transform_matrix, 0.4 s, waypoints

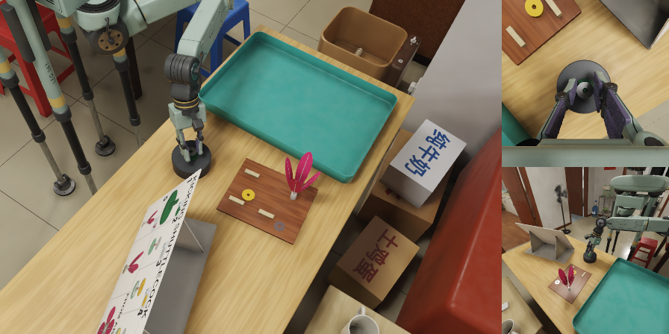R 588 -94 82, 23 -20 -95, -52 -85 5, 28. Base. Camera 1041 -661 1115, -24 50 -84, 84 53 8
matrix: 0.820 -0.523 0.233 0.588 -0.485 -0.851 -0.202 -0.094 0.304 0.053 -0.951 0.082; gripper: 0.028
base: 0.000 0.000 0.000

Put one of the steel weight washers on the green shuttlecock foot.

matrix: 0.820 -0.523 0.234 0.588 -0.485 -0.851 -0.203 -0.094 0.305 0.053 -0.951 0.073; gripper: 0.026
